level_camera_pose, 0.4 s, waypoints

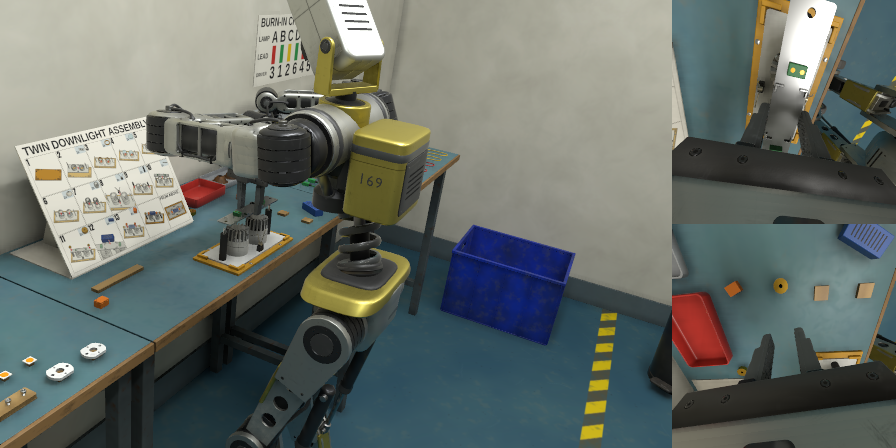R -143 592 1733, -1 100 0, 96 1 -27, 28. L -140 596 1469, 0 100 0, 90 0 -43, 37. Base. Camera 713, 5 38 92, 99 -13 0
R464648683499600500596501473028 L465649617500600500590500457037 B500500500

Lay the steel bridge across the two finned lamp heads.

L465651617500600500590501456027
